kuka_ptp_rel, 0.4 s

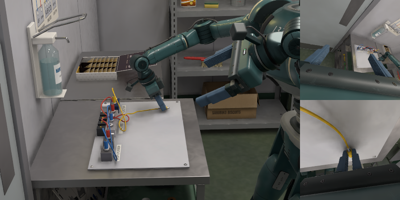R joints 65 51 -82 73 86 -98 -161, 425 -369 29, -43 -4 -90, 6 -100 1, 12. L joints 4 72 50 106 -75 90 10, 393 444 446, 73 -44 -53, -28 -89 37, 110. Torso joints 467. Base. Camera 554 1345 795, -4 -92 -39, -100 6 -3

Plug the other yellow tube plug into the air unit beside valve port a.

R: PTP_REL {A1 6.13, A2 2.52, A3 2.15, A4 9.57, A5 0.30, A6 0.36, A7 6.92}
R: GRIP(0.5)
L: PTP_REL {A1 0.04, A2 0.13, A3 -0.07, A4 -0.13, A5 0.07, A6 -0.04, A7 -0.02}
